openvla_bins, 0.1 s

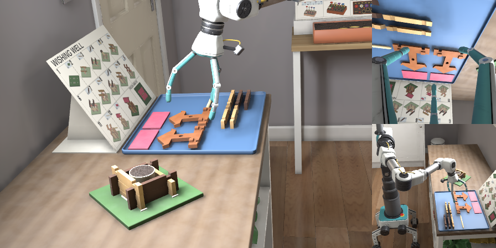R 33 -57 1420, -16 90 39, -55 25 -80, 148, tips 0 -80 199, 70 40 200, -70 40 200. Base. Camera 1383, -10 -92 -38

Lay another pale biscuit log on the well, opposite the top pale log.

135 127 141 130 133 131 217 128 128 128 128 128 128 128 128 128 128 128 128
